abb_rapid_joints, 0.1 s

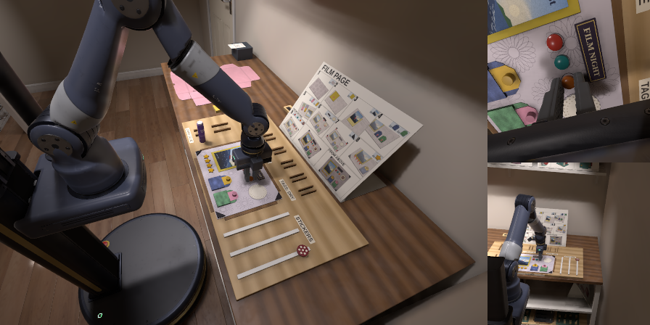R joints 14 47 90 0 43 75, 501 -113 36, 0 0 -100, 100 1 0, 16. Torso joints 502. Base. Camera 307 -550 594, 25 65 -72, 94 -35 1
MoveAbsJ [14.4,47.4,89.6,0.1,43.0,75.2], vmax, fine, tool0;
g_MoveTo 16.5;
Set_torso [502.3];
Set_base [0.0,0.0,0.0];

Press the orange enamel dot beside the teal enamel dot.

MoveAbsJ [14.4,48.4,89.6,0.1,42.0,75.2], vmax, fine, tool0;
g_MoveTo 13.3;
Set_base [0.2,0.0,0.0];
